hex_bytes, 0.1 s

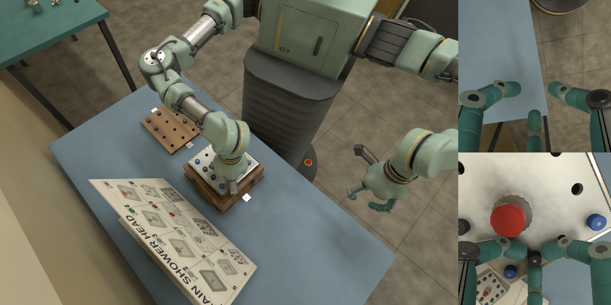R -2 718 301, 1 100 0, 92 -1 -38, 20, tips 0 -18 131, 15 8 131, -15 9 132. L 353 649 221, 0 100 0, 46 0 89, 39, tips 0 27 146, 24 -14 147, -24 -14 147. Base. Camera 818, -1 88 48, 100 1 0

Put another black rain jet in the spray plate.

800800800800800800D12800800800800800800800800800800800800800800800B82800800800800800800800800800800800800
